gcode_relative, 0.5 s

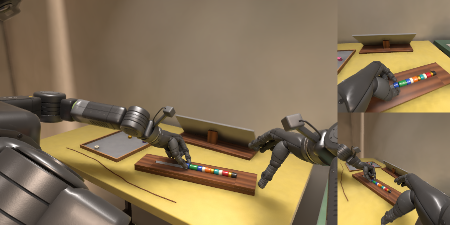R 546 -293 134, 1 58 -81, 81 47 35, 96, tips 15 -12 123, 21 106 124, 4 106 125, -13 107 122, -28 104 102. L 602 -55 38, 13 -56 -82, -97 -25 2, 9, tips 15 -28 125, 16 -61 126, 7 -44 71, -10 -41 63, -21 -39 57. Base. Camera -7 -450 407, 76 59 -27, 61 -79 0

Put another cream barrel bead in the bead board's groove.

T2 G91 G1 X3.6 Y7.9 Z23.0 A2.2 B0.1 C-0.7 S22.2
T2 M100 (thumb) -0.2 7.2 -0.8
T2 M100 (index) -1.1 -11.7 -0.4
T2 M100 (middle) 0.0 0.0 2.7
T2 M100 (ring) 0.1 -0.3 2.2
T2 M100 (little) -0.2 0.0 1.0
